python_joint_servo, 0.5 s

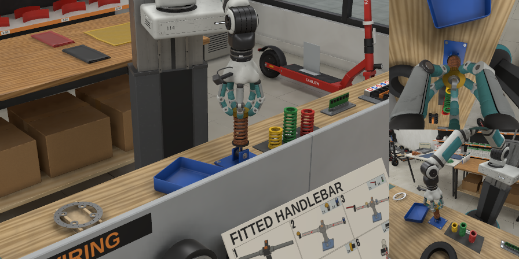R joints 0 47 78 0 55 -156, 700 0 166, 0 0 -100, -91 41 0, 39, tips 0 -28 146, 26 -8 146, 16 22 145, -16 23 146, -27 -8 145. Torso joints 818. Camera 2231 -592 878, -87 26 -42, 30 95 -2
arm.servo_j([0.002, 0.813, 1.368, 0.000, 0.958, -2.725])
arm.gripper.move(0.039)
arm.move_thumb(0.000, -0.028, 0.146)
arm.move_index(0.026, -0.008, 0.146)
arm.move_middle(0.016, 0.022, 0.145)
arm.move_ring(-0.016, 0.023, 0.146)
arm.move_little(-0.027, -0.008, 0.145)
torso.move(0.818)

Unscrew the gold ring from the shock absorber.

arm.servo_j([0.002, 0.813, 1.366, -0.002, 0.960, -2.677])
arm.gripper.move(0.041)
arm.move_thumb(0.000, -0.029, 0.146)
arm.move_index(0.028, -0.008, 0.146)
arm.move_middle(0.016, 0.023, 0.145)
arm.move_ring(-0.016, 0.024, 0.146)
arm.move_little(-0.028, -0.008, 0.146)
